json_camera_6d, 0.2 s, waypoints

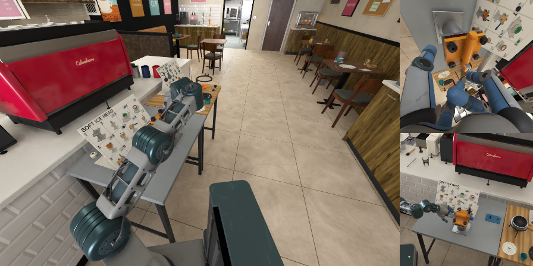R -150 -147 840, -31 9 94, -35 -94 -2, 51, tips 0 -94 158, 13 0 159, 0 -24 98, -18 0 161. Base. Head -98 39. Camera 723, 0 -77 -64
{"arm": {"position": [-0.150, -0.147, 0.840], "rotation": [-0.884, 0.334, -0.326, -0.345, -0.938, -0.024], "gripper": 0.051, "thumb": [0.000, -0.094, 0.158], "index": [0.013, 0.000, 0.159], "middle": [0.000, -0.024, 0.098], "ring": [-0.018, 0.000, 0.161]}, "base": [0.000, 0.000, 0.000], "head": [-1.704, 0.689]}

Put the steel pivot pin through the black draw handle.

{"arm": {"position": [-0.149, -0.147, 0.840], "rotation": [-0.885, 0.334, -0.326, -0.345, -0.938, -0.024], "gripper": 0.051, "thumb": [0.000, -0.093, 0.158], "index": [0.003, 0.000, 0.155], "middle": [0.000, -0.023, 0.099], "ring": [-0.010, 0.000, 0.158]}, "base": [0.024, -0.001, -0.104], "head": [-1.703, 0.689]}
